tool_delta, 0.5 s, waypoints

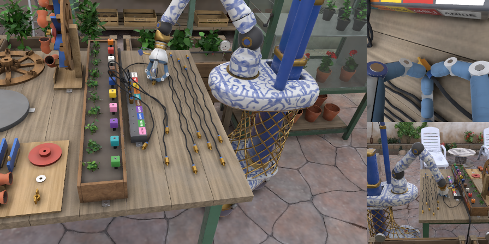R -65 792 1263, -11 81 -57, 16 59 80, 10, tips 0 -12 131, 12 6 131, -12 6 132. Base. Camera 805, 6 63 77, 100 -9 0

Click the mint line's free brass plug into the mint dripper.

R500475464475500500490t500502499i493497496m507498496 B500500500
